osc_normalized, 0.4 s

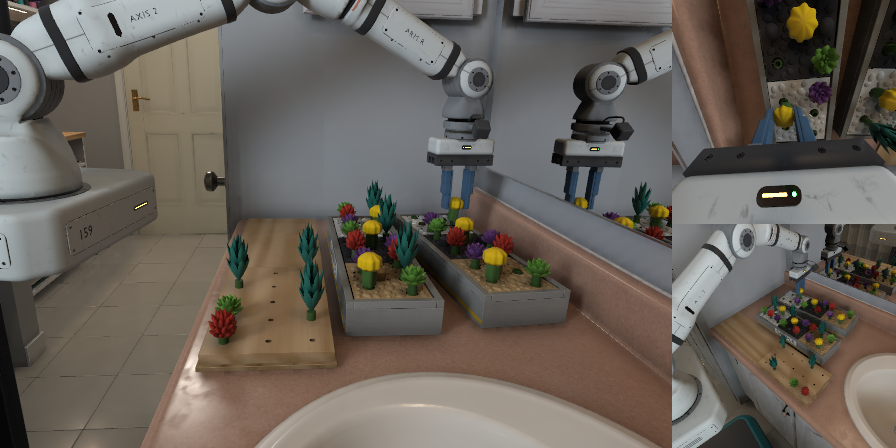R 727 247 98, 0 -1 -100, -96 -27 0, 27. Base. Camera 577 -630 302, -8 96 -28, 100 9 2

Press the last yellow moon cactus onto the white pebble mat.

[0.013, -0.054, -0.019, 0.000, 0.000, 0.000, 1.00, 0.000, 0.000, 0.000]
